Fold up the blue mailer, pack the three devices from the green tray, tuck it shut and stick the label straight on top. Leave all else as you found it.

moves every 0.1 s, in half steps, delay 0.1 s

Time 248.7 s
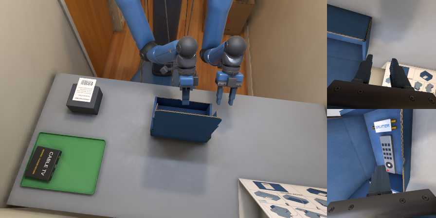C566 R529697344505582443512556582000e490706420 L570696344496577436600500495040e568717426

B497464461
B496458454
B496460457
B497470468
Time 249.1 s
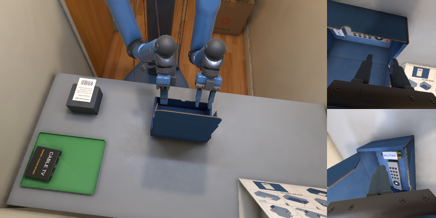C566 R493697346499582443523556580000e467706426 L533696341489577437598499482040e544717423

B498486484
hold
hold
hold
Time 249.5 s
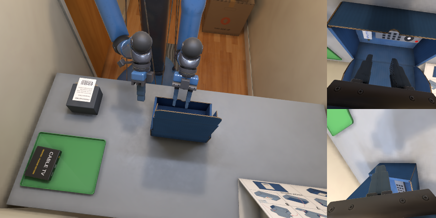C566 R488696347497582443524556579000e462706428 L528696341487577437598500480040e539717422

hold
hold
hold
hold
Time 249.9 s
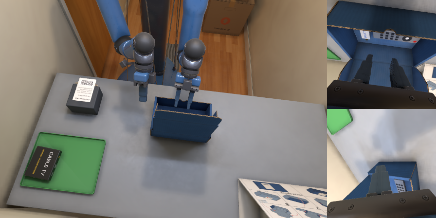C566 R487696347497582443525556579000e462706428 L527696341487577437598499479040e539717422

hold
hold
R461502477496512496500 L497498500497500500500
R424502452491522494500 L490498502497500500460
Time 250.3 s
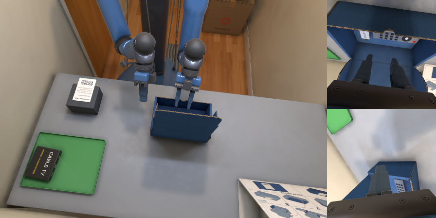C566 R487696346496582443526556579000e460706427 L528696341487577437598500479040e539717423

R413504443491526494500 L455500509499500501500
R413504443490528493500 L420502517500500503500
R413504443490526493500 L403504520500500503500
R414504445489526495500 L398502521500502503500
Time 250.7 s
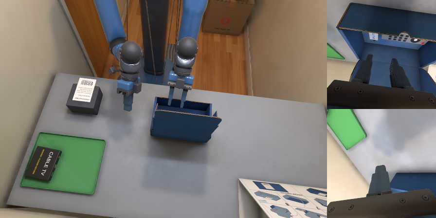C566 R467698334488578439544559567000e453706424 L515696343486576436598501480038e534718425

R414504445489526495500 L401502521501502504500
R416504443491526494500 L403502520503502506500
R416502443491528494500 L400502517504502504500
R416504443489528495500 L403502509507500504500
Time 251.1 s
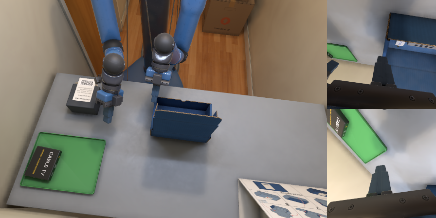C566 R448699321479575437559561553000e447704419 L493697348484576437598504479000e526716425

R416504443489526495500 L412502482509500503500
R414504445489526495500 L421502452507502504500
R416502443489526495500 L431502430504502504500
R414504445490526493500 L439502419504502504500
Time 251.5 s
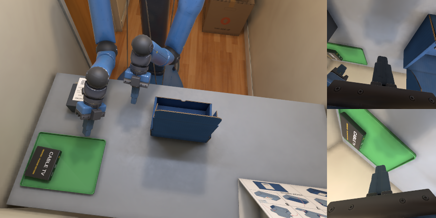C566 R428700309469571436571562534000e440700413 L474698342482579442598507479000e515711416

R413506449490528493500 L445502416
R410508455489528495500 L445502416501502504500
R407510463489526495500 L445500416501502504500
R405514472491526494500 L445500416501500504500
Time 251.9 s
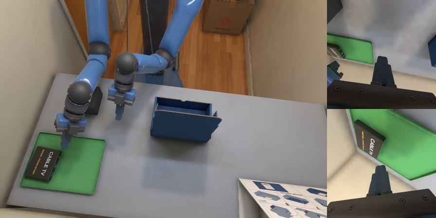C566 R406702297458567439579560511000e434694407 L459699321480581444597510478000e508701404

R403518476491526494500 L445500416501500504500
R403518476489526495500 L445502416501502504500
R403520479489526495500 L446508417503502506500
R411518480491526494500 L451520422503500506500
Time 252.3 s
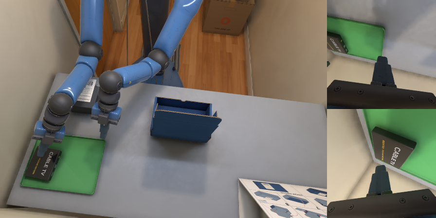C566 R386706293450565443582557493000e426688402 L447700305478581446597512478000e501688392

R446508487494516497500 L466550437506500503500
R484500496 L485572458508500500500
L498550479506500500500
hold
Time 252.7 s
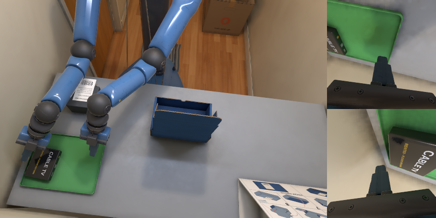C566 R376708291446564445582554483000e423685400 L440711294478584451597514479000e498679386

hold
hold
R489516489
R477530478
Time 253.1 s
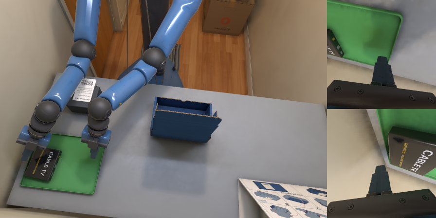C566 R376708290446564445582555483000e422684399 L440711293477584451597514479000e498679386

R477532478
R483530483
R491528492
R499524499499500499500
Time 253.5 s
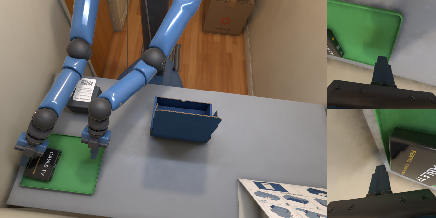C566 R371717286446564446582555483000e420679396 L440712293477584451597514479000e498679386

R510514501500500494500
R524506501501500493500 L500500500
R535500501501500487500
R543502505501500482500
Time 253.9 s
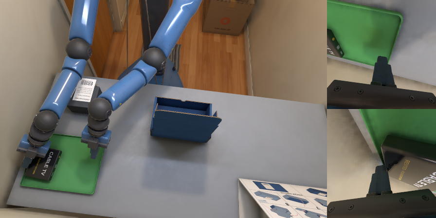C566 R376718286450568446585549483000e421680396 L440712293477584451597514479000e498679386

R547502506502500477500
R552504506504498476500
R552504506504498476500
R552504506504498476500
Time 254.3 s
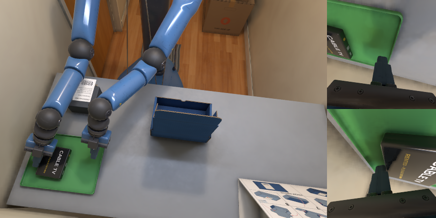C566 R386719287462575447592536484000e423681397 L440712293477584451597514479000e498679386

R552502506504498476500
R552502506504498476500
R552502506504498476500
R551502508504498476500
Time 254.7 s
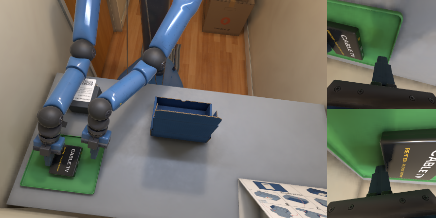C566 R399720288479583449598516487000e424681397 L440712293477584451597514479000e498679386

R540502505503498483500
R525500502503498489500
hold
hold
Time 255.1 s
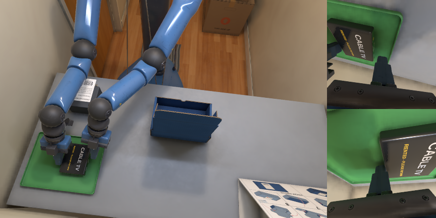C566 R405720289488586450599507488000e425681397 L440712293477584451597514479000e498679386

hold
R500498500
R501500501499500499500 L500504500501500501500
R499502507500496489500 L491526494504500501500
R496504513501492479500 L486546489507500498500
